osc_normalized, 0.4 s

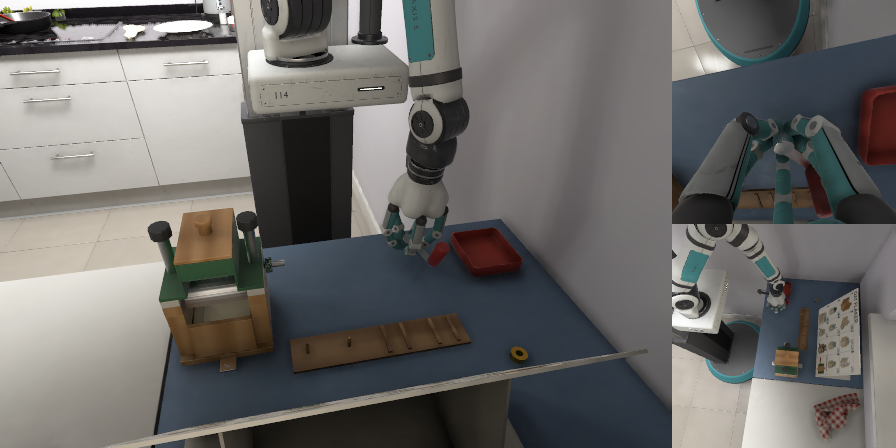R 403 152 46, -7 -7 -99, 90 42 -10, 18, tips 0 -16 146, 13 -5 146, 10 13 146, -12 15 147, -18 -6 146. Base. Camera 967 -90 534, -79 15 -60, 19 98 -1

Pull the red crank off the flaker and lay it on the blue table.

[-0.001, 0.006, -0.139, 0.009, -0.005, -0.015, 0.97, 0.000, 0.000, 0.000, 0.000, 0.000, 0.000, 0.007, 0.000, 0.006, 0.000, 0.000, 0.000, 0.000, 0.000, 0.000, 0.000, 0.000, 0.000]
